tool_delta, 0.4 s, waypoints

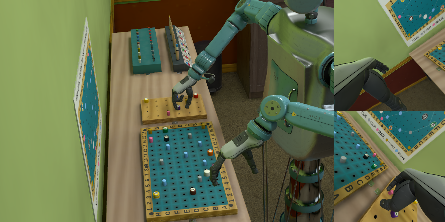R -7 1114 1926, -6 100 -2, -96 -6 -27, 17, tips 15 25 124, 15 69 125, 6 43 74. L 127 861 1104, 0 100 0, 97 0 25, 96, tips 15 12 123, 21 -106 124, 4 -106 125. Base. Camera 1189, -3 51 86, 100 6 0

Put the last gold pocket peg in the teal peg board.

R403450503501500502500t500500500i500499500m500500500 L500500500 B500500500
